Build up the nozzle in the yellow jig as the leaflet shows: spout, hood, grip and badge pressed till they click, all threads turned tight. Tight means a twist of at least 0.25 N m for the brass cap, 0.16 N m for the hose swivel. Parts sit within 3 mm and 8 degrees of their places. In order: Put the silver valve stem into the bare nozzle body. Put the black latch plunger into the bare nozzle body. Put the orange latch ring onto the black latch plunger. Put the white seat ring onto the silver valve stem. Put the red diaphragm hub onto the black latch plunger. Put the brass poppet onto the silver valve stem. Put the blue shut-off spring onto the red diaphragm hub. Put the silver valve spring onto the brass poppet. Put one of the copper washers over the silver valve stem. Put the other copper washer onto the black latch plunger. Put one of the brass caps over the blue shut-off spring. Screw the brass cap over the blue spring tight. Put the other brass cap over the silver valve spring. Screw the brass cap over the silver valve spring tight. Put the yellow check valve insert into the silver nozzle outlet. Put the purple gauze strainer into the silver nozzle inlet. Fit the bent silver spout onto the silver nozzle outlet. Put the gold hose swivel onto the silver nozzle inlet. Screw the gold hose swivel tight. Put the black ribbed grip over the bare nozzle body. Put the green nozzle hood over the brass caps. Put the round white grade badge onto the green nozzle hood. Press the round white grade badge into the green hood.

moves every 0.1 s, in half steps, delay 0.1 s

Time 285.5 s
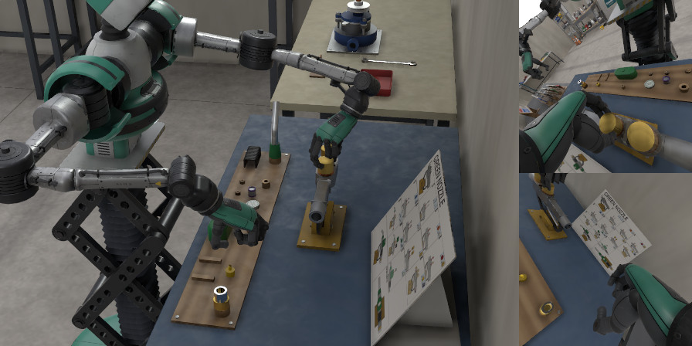C532 R485730550499600500597501523027t516517607i516576607m506544574r490540566l479539560e379679545 L538745658496600500583503556033t516477624i524428625m506429625r490458556l478459551e496690715

L501500504500422500500t500501500m500499500l500501500
L499500506500398500500t500501500i499498500m500498500e485516642
L499498504498390500500t500502500i499498500m500498500
L497498503496392501500t500506500i499496500m500496500r500501501l501500501
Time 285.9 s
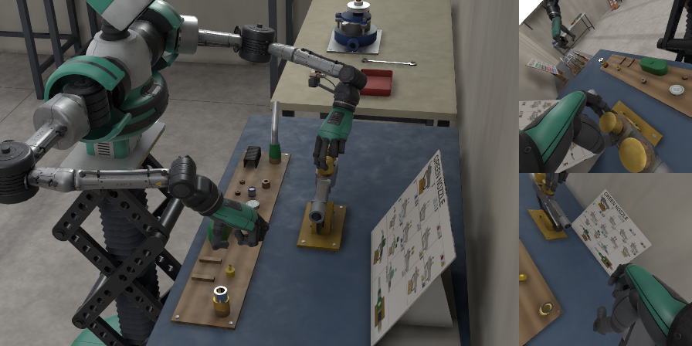C532 R485730550499600500597501523027t516517607i516576607m506544574r490540566l479539560e379679545 L538745659498600499532502595038t516479624i524424626m506426626r490457556l478459551e493693741

L496496501496398501500i499496500m500495500r500501504l501500503e470484592
L494498501498404500500t499504500m500497500l501501503
L496498499498412500500i501500500r500501507l501501506
L494500499498416500500i501502500l500500504e487496527
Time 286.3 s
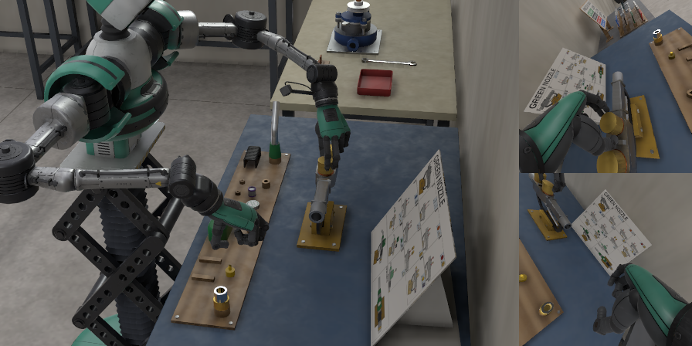C532 R485730550499600500597501523027t516517607i516576607m506544574r490540566l479539560e379678545 L538745659500600497465502594047t516484624i523421626m506422626r490459561l478460555e489689755

L496500499498414500500r500501505l500500503e489530508
L498500500498408500500i500501500r500500502l500500502e494544493
L500498498498400500500r500500502
L500498498500392500500
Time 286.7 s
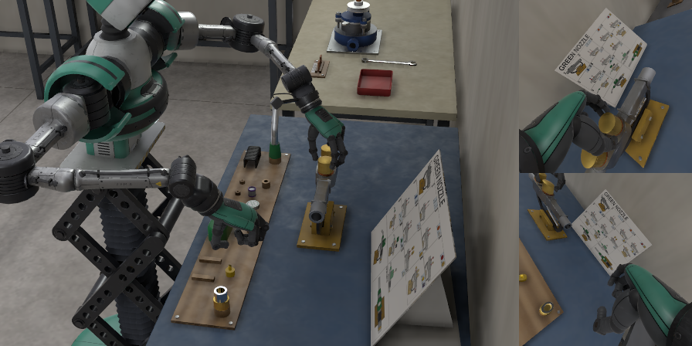C532 R485730550499600500597501523027t516517607i516576607m506544574r490540566l479539560e379679545 L537745659501600496416503554047t516484624i524422626m506422626r490459565l478460558e488695755

L501498496500388500500l501500501
L499500496500388500500e526520409
L500500498502412500500
L500500500502454500500
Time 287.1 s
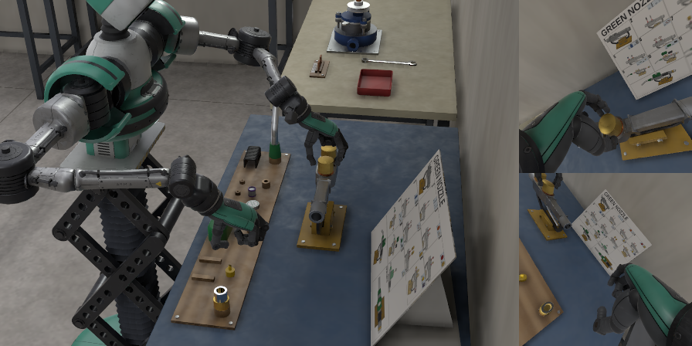C532 R485730549499600500597501523027t516517607i516576607m506544574r490540566l479539560e379679545 L537745658504600498401504484047t516484624i524422626m506422626r490459566l479461559e492699739

L498500502502486502500
hold
hold
Lt499495500i500506500m500505500
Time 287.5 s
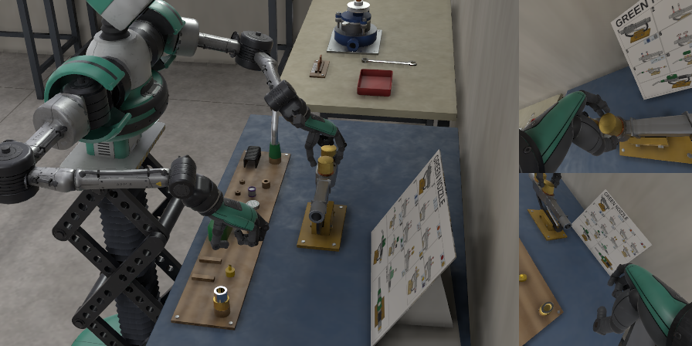C532 R485730550499600500597501523027t516517607i516576607m506544574r490540566l479539560e379679545 L537745659504600499403503478047t516484624i524422626m506422626r490459566l479461559e492700737

L502500500500502500500
L500500500500506500500i500506500m500505500
L500500500500516500500t500496500i500501500m500505500
L498500502500550500500t500496500m500505500
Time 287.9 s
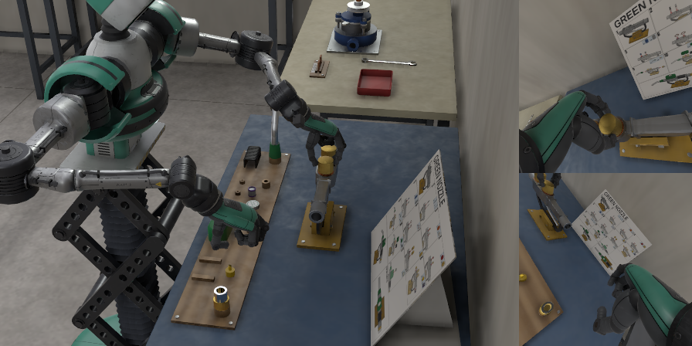C532 R485730549499600500597501523027t516517607i516576607m506544574r490540566l479539560e379679545 L537745658504600499402504483037t515480624i524427626m506427626r490459566l479461559e492700739

L500500502500586500500t501500500i499503499m500501499e482482577
L501498504500606500500t501489498i499509498m500505498r500500498l500500499
L500498502500608500500t501477494i498514497m500510496r500500497l500500497
L498498500500604500500t501469490i498518496m500514495e484474550
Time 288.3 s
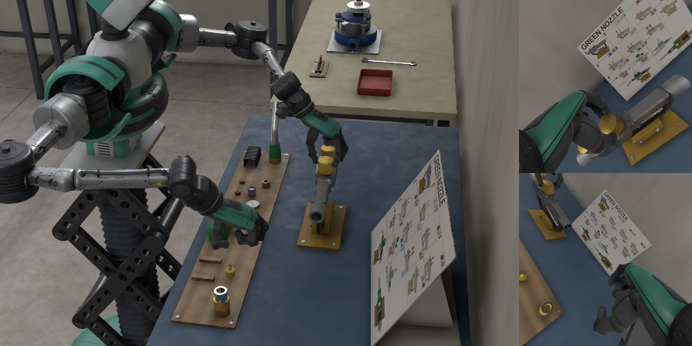C532 R485730550499600500597501523027t516517607i516576607m506544574r490540566l479539560e379679545 L537745659502600498408503539035t516478624i524428625m506429625r490459565l479460559e489697750

L500498500500598500500t501471491m500514495r500500497
L500498502498592498500i498519495m500516495r500500497l501499498
L502498502498588498500l501499498
L502498502498588500500t503471490r500500497l501499498
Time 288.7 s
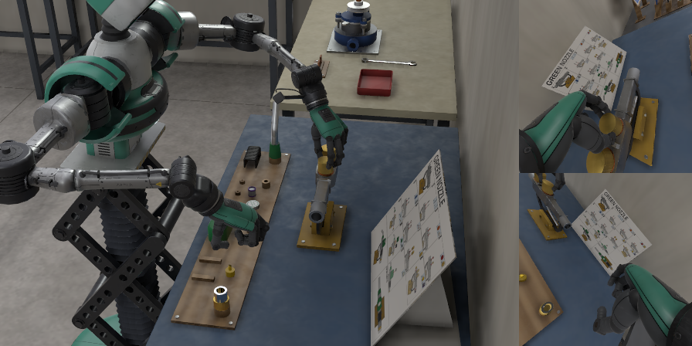C532 R485730549499600500597501523027t516517607i516576607m506544574r490540566l479539560e379679545 L537745659500600497454503589033t515477624i524428626m506429625r490460562l479460556e487693757

L502500502500596502500l500500498
L502500500500602502500r500499497l500500498
L502500500500606500500e531502404
L502500500500608500500r500499497l500499498
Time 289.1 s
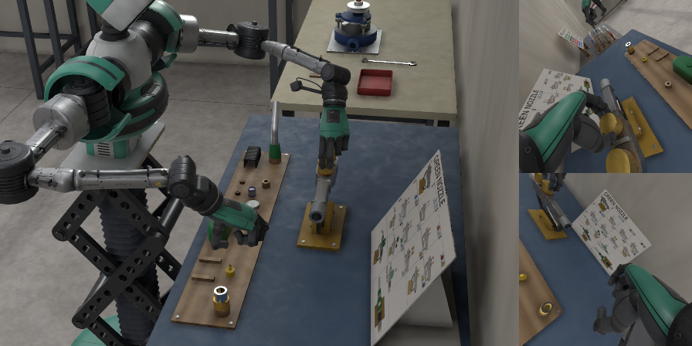C532 R485730549499600500597501523027t516517607i516576607m506544574r490540566l479539560e378679545 L538745658498600497520503598033t516477624i524428626m506430625r490459559l479459553e491696747

L502502498500608500500
L502502498502602502500e513466348
L500500498502570502500t500471491r500499499
L500500500
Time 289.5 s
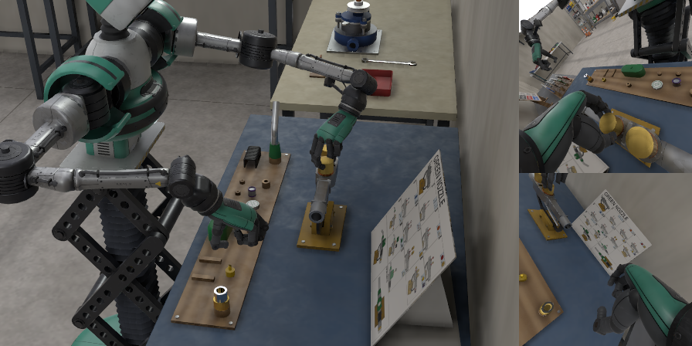C532 R485730549499600500597501523027t516517607i516576607m506544574r490540566l479539560e379679545 L538745658496600499582504557033t516477624i524428626m506430625r490458557l478459551e495691716

L500500502502508500500
hold
hold
L500502500502496500500t501475492i498516496m500512495r500499499
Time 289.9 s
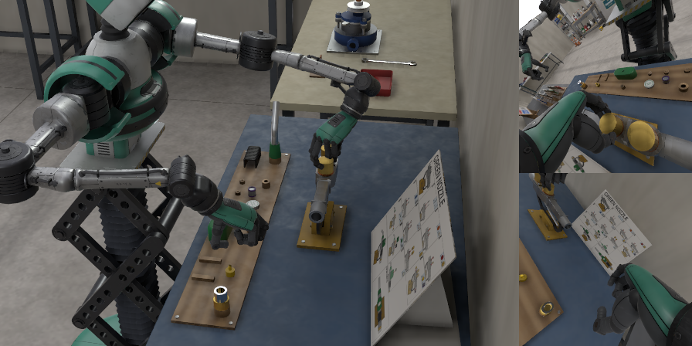C532 R485730550499600500597501523027t516517607i516576607m506544574r490540566l479539560e379679545 L538745658496600499584504554033t515477624i524428626m506430625r490458556l478459551e495690714

L500502502502488500500t500489498i499507499m500505499
L501500504500456500500t500501500i500499500m500499500r500501500
L501500504500422502500r500501500
L501500506500398502500t500502500i500498500m500499500e482516639
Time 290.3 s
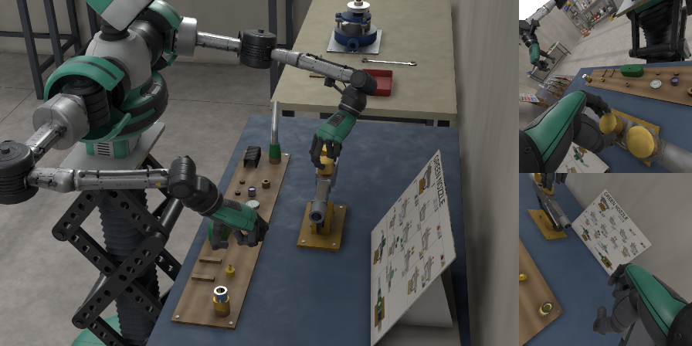C532 R485730549499600500597501523027t516517607i516576607m506544574r490540566l479539560e379679545 L538745658497600499571503570036t515478624i525427626m506428626r490458556l478459551e496692721

L499500506500390502500t501502500i499498500m500499500
L495498505498392500500t501505500i499496500m500496500r500500501
L495498503498398500500t500506500i499495499m500494499r500500503l500501504e469488594
L494498501498404500500t500504500i499496499m500494499r500501504l500501503
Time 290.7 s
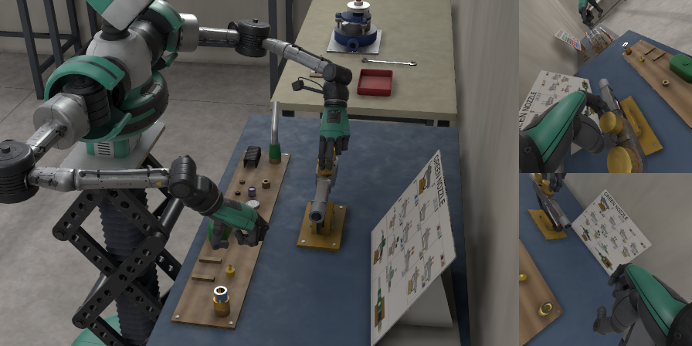C532 R485730550499600500597501523027t516517607i516576607m506544574r490540566l479539560e379679545 L538745659498600498505502600042t516481624i524423626m506425626r490458557l478459551e492694746

L496498499496408501500i500500499m500498500r500501507l500502506
L493500497498412500500i500502500e487496527
L495500497498412500500m500502500r500501504l501501504e492516510
L498500498500406500500r500500502
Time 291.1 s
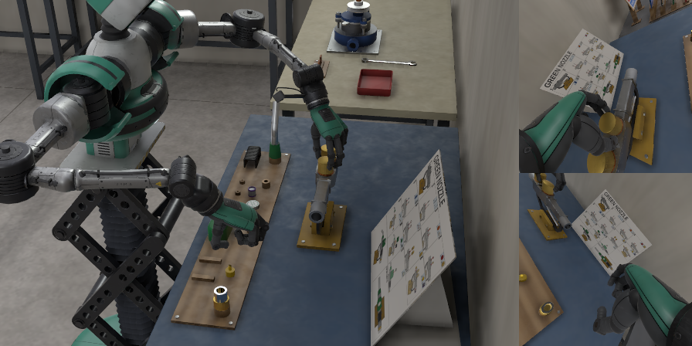C532 R485730550499600500597501523027t516517607i516576607m506544574r490540566l479539560e379678545 L537745659500600497444503583048t515484624i524422625m506421626r490459563l478461558e488691757

L500498498500400500500r500500502
L499496496500392500500l500500501
L499500496500388500500
L499502496500388500500e525520407
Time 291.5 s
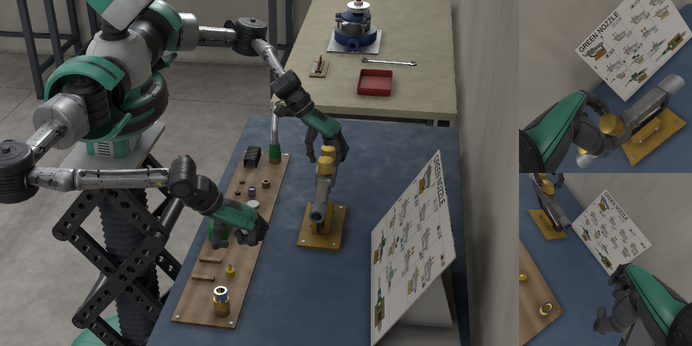C532 R485730550499600500597501523027t516517607i516576607m506544574r490540566l479539560e379679545 L537745659503600497401503515047t515484624i524422625m506422625r490460566l479461559e490696747

L500500498500416500500
L498498500502458500500
hold
L500500502502498502500
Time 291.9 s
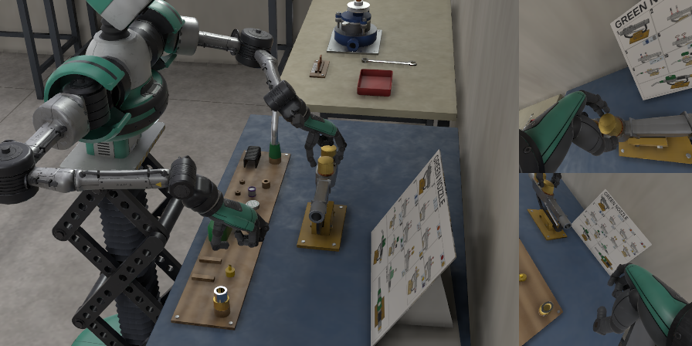C532 R485730549499600500597501523027t516517607i516576607m506544574r490540566l479539560e379678545 L537745658504600498403504478047t515484624i524422625m506422625r490459566l479461560e493698738

hold
L500500500
hold
Lt500495500i500505500m500505500
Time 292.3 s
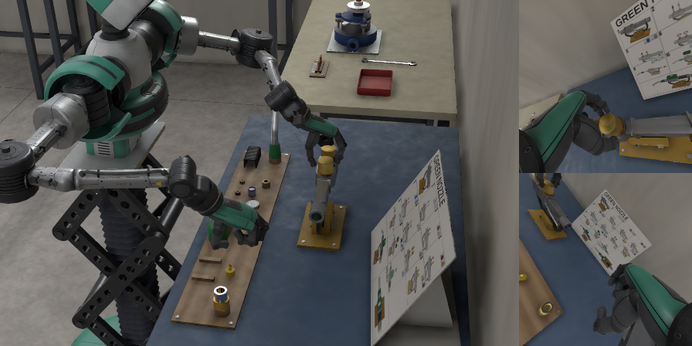C532 R485730550499600500597501523027t516517607i516576607m506544574r490540566l479539560e379678545 L537745658504600499403503477047t515484624i524422625m506422625r490459566l479461560e493698737

L498500500500502500500
L500500502500504500500
L500500502500508500500t499496500i499500500m500505500
L500500500500536500500t499496500i500499500m501500500
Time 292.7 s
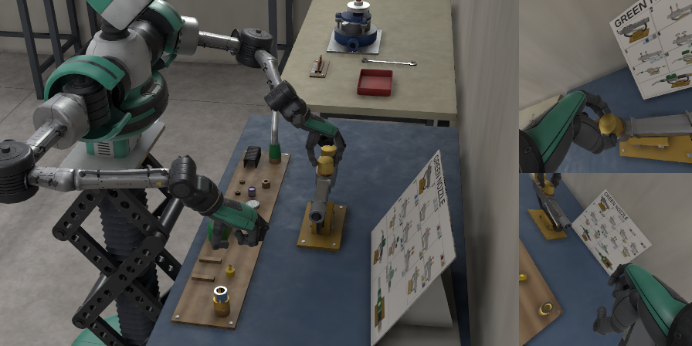C532 R485730550499600500597501523027t516517607i516576607m506544574r490540566l479539560e379678545 L537745659504600499402504479038t516480624i524426625m506427625r490459566l479461560e493698738

L498500500500574500500
L499498504500600500500t500494499i500504500m500504499e479480582
L501498506500608500500t501483496i499510499m500511497r500500497l500500498
L503498504500606498500t502473491i498516496m499517494l501500497
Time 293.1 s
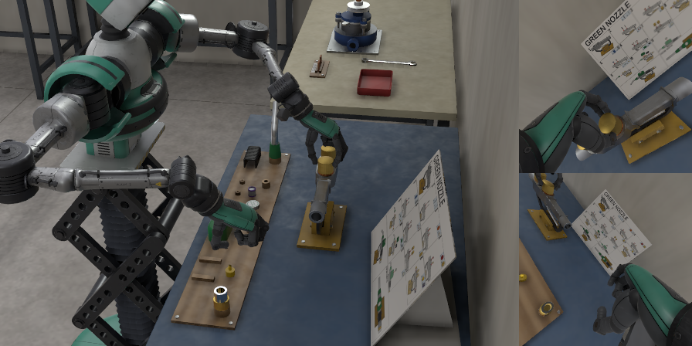C532 R485730550499600500597501523027t516517607i516576607m506544574r490540566l479539560e379679545 L537745659502600498409502541035t516477624i524426626m506427625r490459565l478461559e489695752

L500498500498598500500t502472491i498517496m500517494e487472537
L500498500498590500500t502471491i498518496m500518494r500500497l501499497
L502496500498586500500t502472490
L502498500498584498500t502471490r500500497l500500498
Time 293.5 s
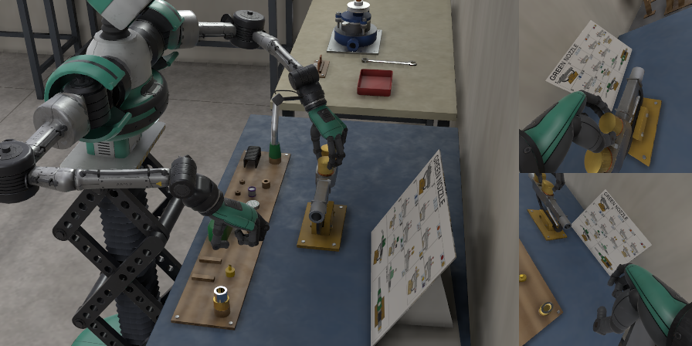C532 R485730549499600500597501523027t516517607i516576607m506544574r490540566l479539560e379678545 L537745659500600497447502585033t516476624i524427625m506428625r491459562l479460556e488691757

L502498502500588500500m499517494r499500497l500500498
L502498500500594500500
L502500500500600500500r500499497l500499498
L502500500500606500500
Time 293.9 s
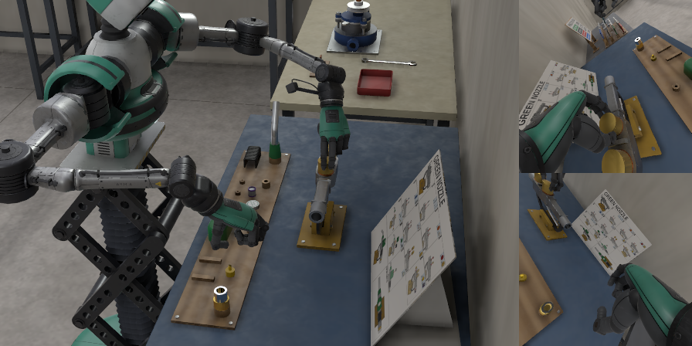C532 R485730549499600500597501523027t516517607i516576607m506544574r490540566l479539560e379678545 L538745659498600497508503600033t516476624i524428626m505429625r490460559l479460554e490694750

L502500498500608500500
L502500498500606500500r499499499l500499498e522476361
L500500498500594500500t501474492i499515496m500515495r499499499
L500500498502558498500t502471490i498517495m500516494
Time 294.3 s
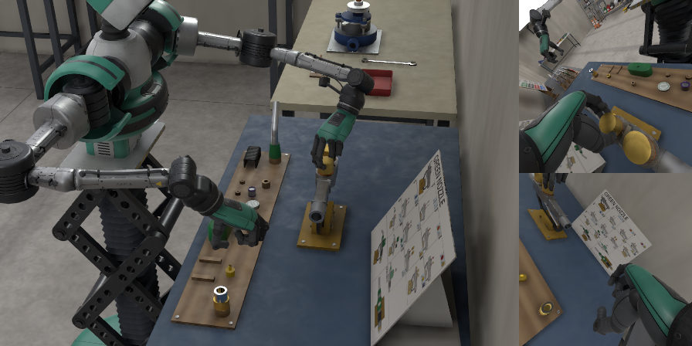C532 R485730550499600500597501523027t516517607i516576607m506544574r490540566l479539560e379678545 L538745658496600498573504568033t516476624i524428626m505429625r490458557l478459552e495693726

Lr500499499
Lt501470490i498516496
hold
Lt500481495i499510498m501510497
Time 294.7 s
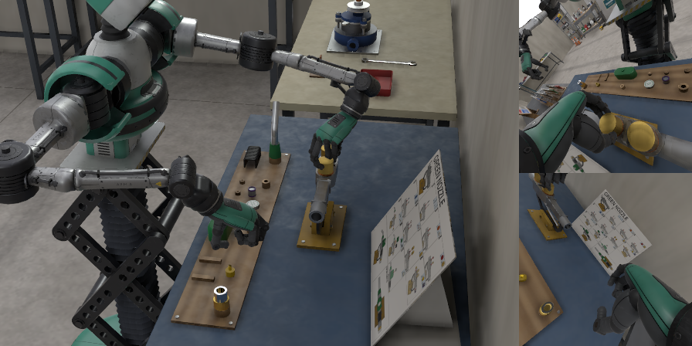C532 R485730550499600500597501523027t516517607i516576607m506544574r490540566l479539560e379679545 L538745658496600500584503555033t516477624i524428625m505430625r490457556l478459551e495691715

L500500500500498500500t500494499i499503499m500503499
L500500502500486500500t500501500i500499500m500499500
L501500504500452500500t500501500i500499500e502508579
L501500506500420500500t501501500i500498500m500498500
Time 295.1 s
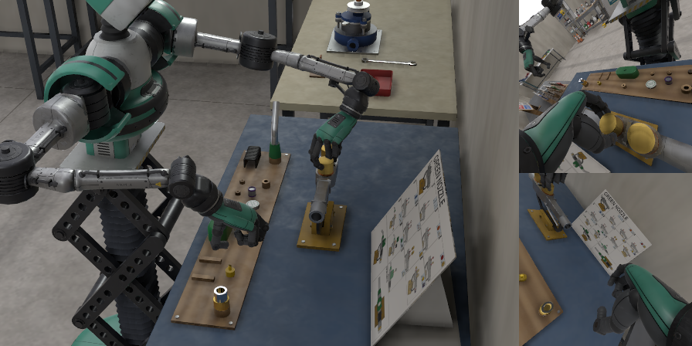C532 R485730549499600500597501523027t516517607i516576607m506544574r490540566l479539560e379679545 L538745658496600500579503561036t516479624i524427625m505428626r490457556l478459551e495691716

L499498506498398500500t501502500i500498500m500498500
L499496504498392500500t500506500i499494500m500494500r500501502l500501501e473504632
L497496503498394500500i499494500r500501504l500501503
L496498501498398500500t499504500i500496500m501496500l501502504
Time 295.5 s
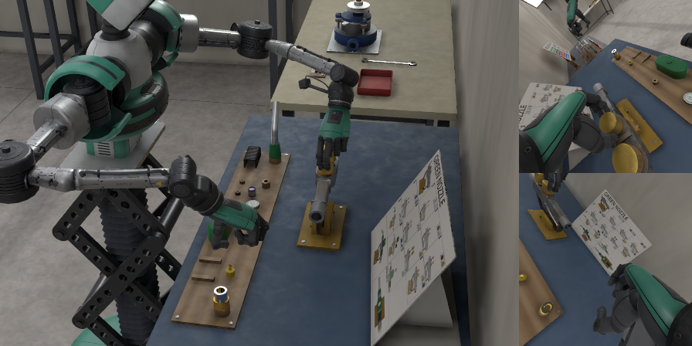C532 R485730550499600500597501523027t516517607i516576607m506544574r490540566l479539560e379679545 L538745659497600498521502598044t516482624i524422626m505424626r490458557l478459551e493693742

L496498501498404498500t499501500i500501500m501499500r500501506l501501505
L496496501496412499500m501501500l501501503
L494498499498418500500r500500504e489492525
L496500499498414502500r500500502l500500502e491528506
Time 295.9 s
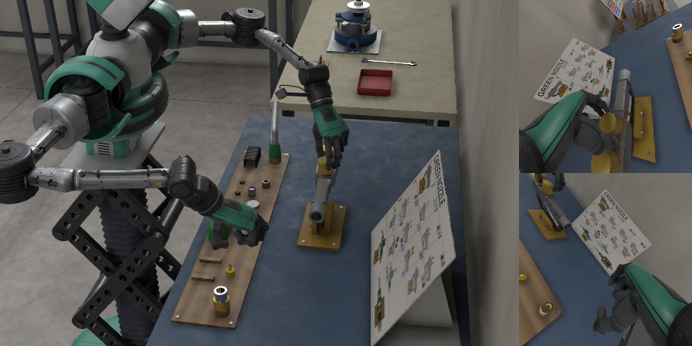C532 R485730550499600500597501523027t516517607i516576607m506544574r490540566l479539560e379679545 L537745659500600497451503587047t515485624i523422626m506422626r490459563l479461556e488689757

L498500498498406500500i500501500r500500502e495552487
L500500498498398500500
L502500498500392500500l500500502
L501500496500388500500r500501501
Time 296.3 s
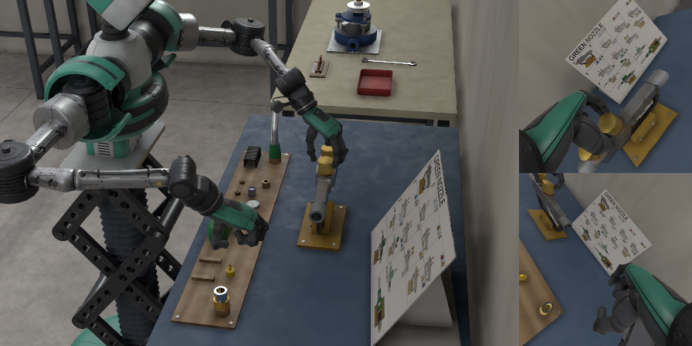C532 R485730550499600500597501523027t516517607i516576607m506544574r490540566l479539560e379679545 L537745659501600496410503544047t515484624i523422626m506423626r490459565l478461558e487696755

L499500496502388500500e529512406
L500500498502416500500
L500500500502458500500
hold
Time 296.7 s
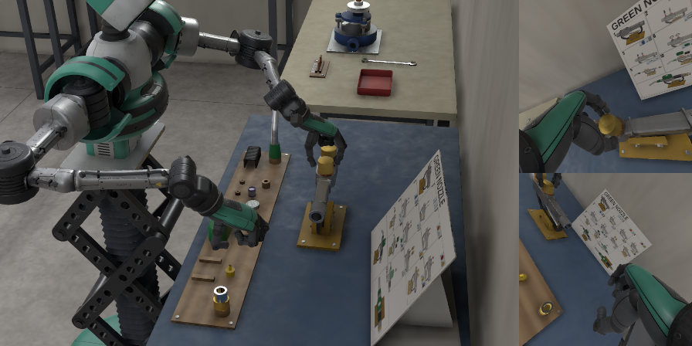C532 R485730549499600500597501523027t516517607i516576607m506544574r490540566l479539560e379679545 L537745658504600498402504479047t515484624i523422626m506423626r490460566l478461559e492699739

L499500504502498502500
hold
Lt500499500i500501500m500501500
Lt500495500i500505500m500506500
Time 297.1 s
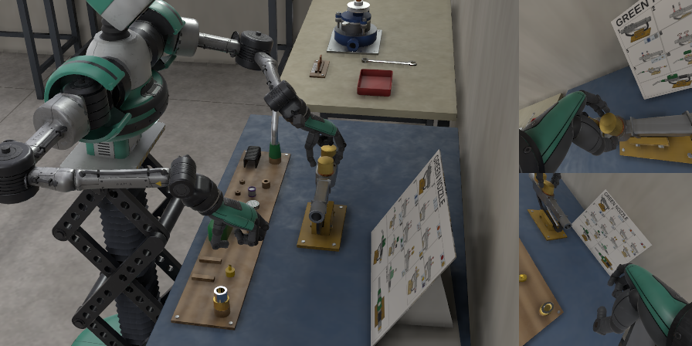C532 R485730550499600500597501523027t516517607i516576607m506544574r490540566l479539560e379679545 L537745659504600499403504477047t515484624i523422626m506423626r490460566l478461559e492700737

L500500498500502500500
L500500500500504500500t500495500i500506500m500506500
L500498500500508500500t500496500i500501500m500501500
L498498500500534500500t500496500e495488534
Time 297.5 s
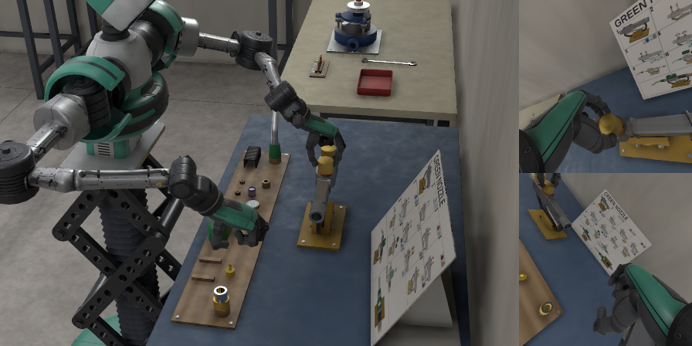C532 R485730550499600500597501523027t516517607i516576607m506544574r490540566l479539560e379679545 L537745658504600499402504480037t515480625i524427626m506428626r490460566l478461559e492700738

L498500502500570500500t500494499i500505499m500505498
L501500504500594500500t501484496i499511497m500511496r500500498l501500498
L501500504500602500500t501474492i499516496m499516494r500500497e475480577
L501498504500594500500t501471490i498517496m499517494l501499497
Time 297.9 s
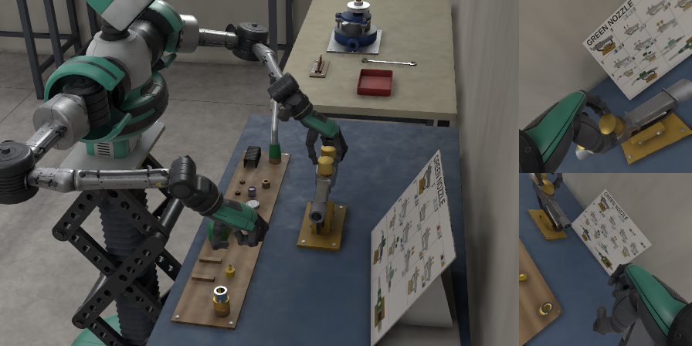C532 R485730549499600500597501523027t516517607i516576607m506544574r490540566l479539560e379679545 L537745658502600498404503529034t516477624i524428625m506428625r490460565l479461559e490697748

L500498502500582498500t501471490i498517496r500500497
L500498502498570498500r500500497l501500498
L501498504498564500500l500500498
L503498503500562500500m500517494r500500497l500500498
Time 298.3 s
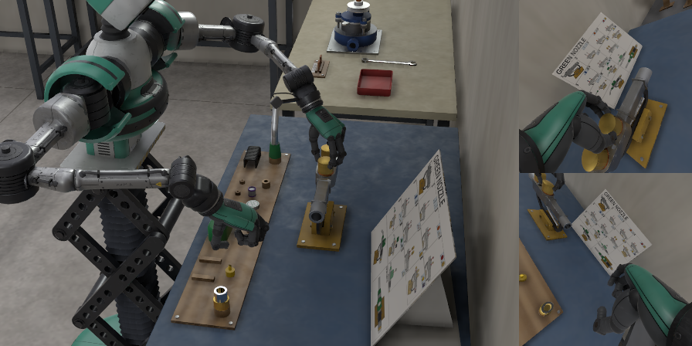C532 R485730549499600500597501523027t516517607i516576607m506544574r490540566l479539560e379678545 L537745659500600496439503579033t517476624i524428625m505429625r490460561l479460555e487694757

L502498502500562500500
L502498502500562500500t500472490r500499497l500499498
L502498502500562500500
L502498502500562500500
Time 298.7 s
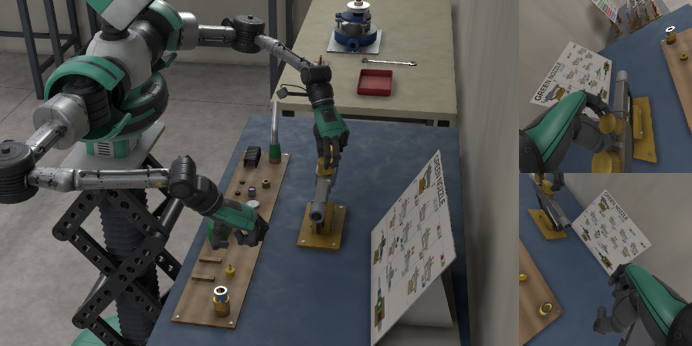C532 R485730549499600500597501523027t516517607i516576607m506544574r490540566l479539560e379678545 L537745659499600496473503596033t517477624i524428625m505429625r490460559l479459553e488694755

L502498502500562500500r500499498l500499498
L502498502500562500500
L502498502500562500500
L502500502500562500500t499471490r499499499e523494436
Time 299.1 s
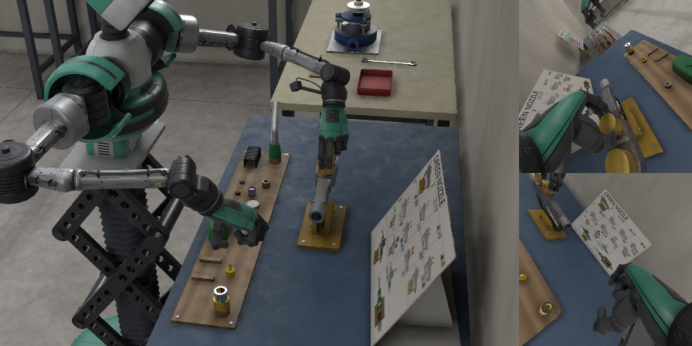C532 R485730549499600500597501523027t516517607i516576607m506544574r490540566l479539560e379678545 L537745658498600497517504598033t517477624i524428625m505429625r490459557l478458551e490697747

L504500499502562500500
L504500499502562500500
L502500500502562502500
L502500500502564502500
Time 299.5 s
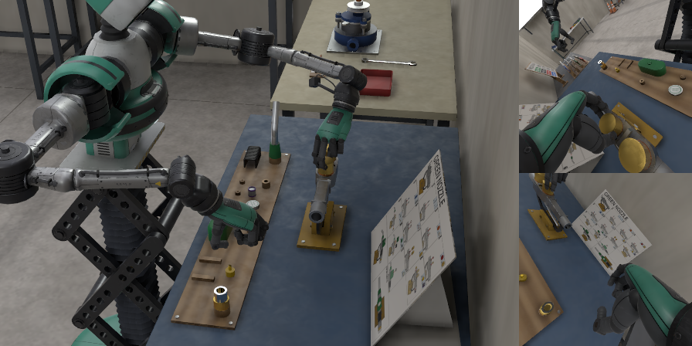C532 R485730550499600500597501523027t516517607i516576607m506544574r490540566l479539560e379679545 L538745658497600498557504582033t517477624i524428625m505429625r490458556l478458551e494695734

L502500498502564500500
L502500498500548500500
Lt498472490r500499500
hold
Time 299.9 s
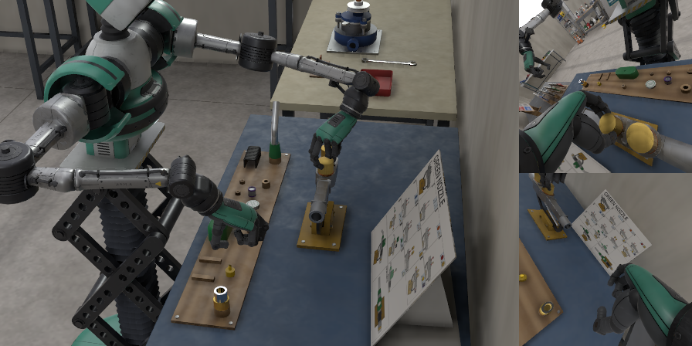C532 R485730550499600500597501523027t516517607i516576607m506544574r490540566l479539560e379679545 L538745658496600499583504555033t517477624i524428625m505429625r490458556l478458551e495692716

L502500500502502500500
hold
hold
L502500500500500500500
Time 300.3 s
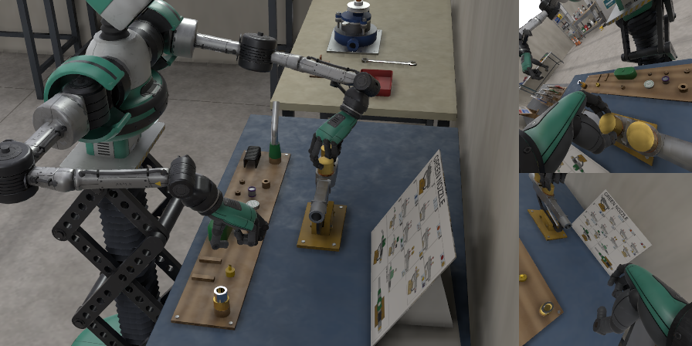C532 R485730550499600500597501523027t516517607i516576607m506544574r490540566l479539560e379679545 L538745658496600499584504555033t517477624i524428625m505429625r490457556l478458551e495692714

hold
hold
Lt497472491m501516495
hold
Lt498484496i499510498m500509497
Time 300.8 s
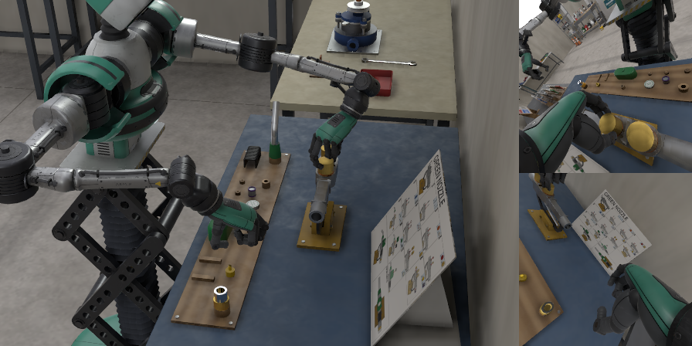C532 R485730550499600500597501523027t516517607i516576607m506544574r490540566l479539560e379679545 L538745658496600499584504555033t517477624i524428625m506429625r490457556l478458551e495692715

L500500500502498500500t500498500i500501500m499501500
L500500500502478500500t501501500i500499500m499500500
L500500502500440500500t501501500i499498500m499499500
L501500506500410500500t500501500i499498500m499498500
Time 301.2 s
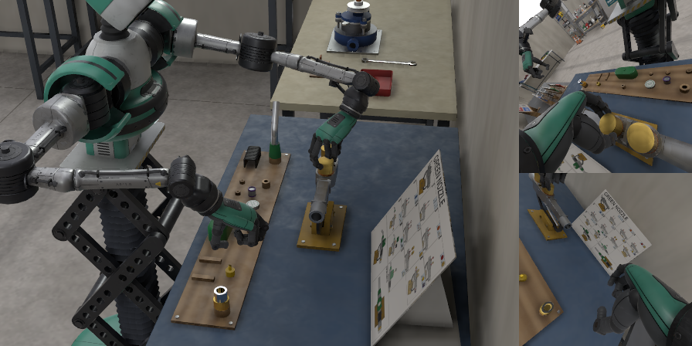C532 R485730549499600500597501523027t516517607i516576607m506544574r490540566l479539560e379679545 L538745658497600500581503559036t516479624i525427626m506428626r490457556l478458551e495693718

L498498509500392502500t500502500i499498500m500497500e476522640
L497498507498384500500t500506500i500495500m500494499r500502502l500501501e468508631
L495498503496390501500t499505500m501495499r500502506l501502505
L494498501496398501500t499503500i500497499r500500505l500501503
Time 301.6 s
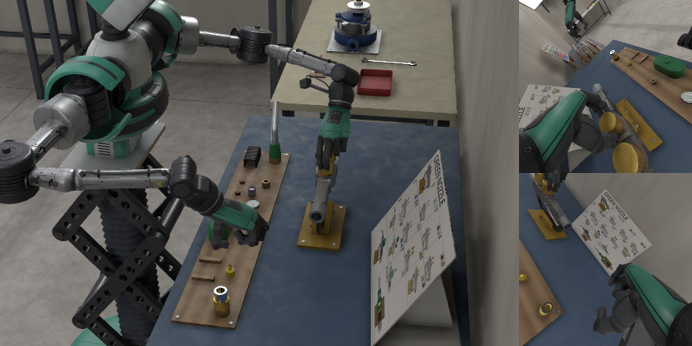C532 R485730550499600500597501523027t516517607i516576607m506544574r490540566l479539560e379679545 L538745659498600499522502597042t516481624i524423626m505424626r490458556l478458551e492697744

L496500499498406500500i500501500m501500500r500500503l501501506
L495498497498410500500r500500502e483498534
L495498497498410500500r500500502l501501504e484534512
L496500499498402500500m500501500r500500502e487558488
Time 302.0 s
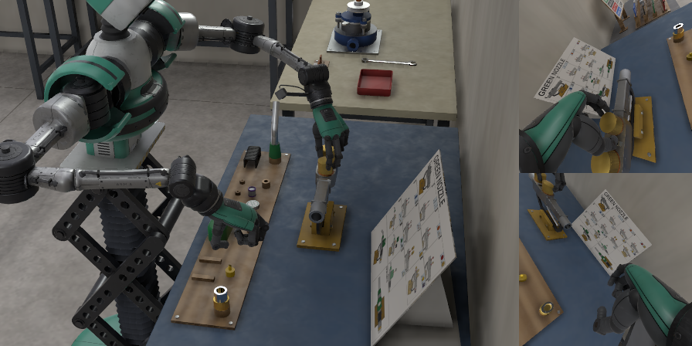C532 R485730549499600500597501523027t516517607i516576607m506544574r490540566l479539560e379678545 L537745659500600497456503590047t515484624i524422626m506421625r490459562l479460557e487695756

L498502500500390502500r500500502
L502498498500382500500r500500502
L502500498500380500500
L500500498500408500500r500500502
